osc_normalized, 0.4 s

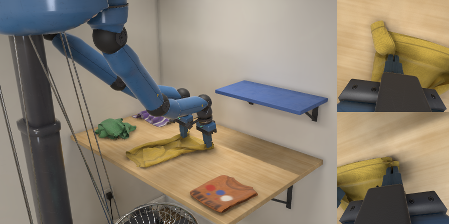R 627 -145 25, 14 0 -99, -14 -99 -2, 4. L 617 13 32, 13 11 -99, 1 -99 -11, 2. Base. Camera -616 -1298 815, 61 71 -34, 75 -66 -4

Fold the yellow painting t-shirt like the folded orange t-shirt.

[0.000, 0.000, 0.000, 0.000, 0.000, 0.000, 0.99, 0.010, 0.042, -0.011, -0.035, -0.028, 0.001, 0.64, 0.000, 0.000, 0.000]
